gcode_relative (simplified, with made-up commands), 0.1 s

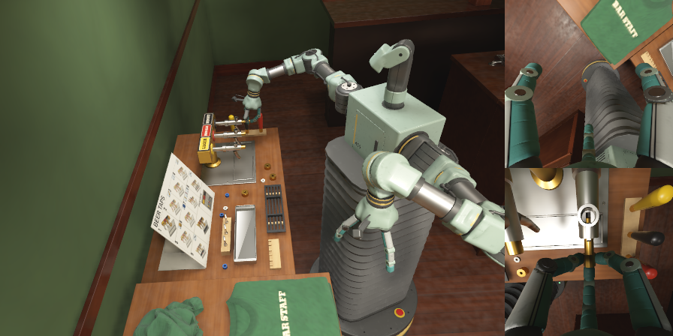R 295 -705 184, 19 -8 -98, -78 -62 -10, 12, tips 0 -15 146, 15 9 146, -8 5 143. L 334 357 451, 0 0 -100, 84 -54 0, 142, tips 0 82 147, 71 -41 147, -71 -41 147. Base. Camera 758 808 1204, -22 -73 -65, -93 35 -8

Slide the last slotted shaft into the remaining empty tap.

T1 G91 G1 X2.1 Y-0.8 Z0.0 A0.0 B0.0 C0.0 S0.0
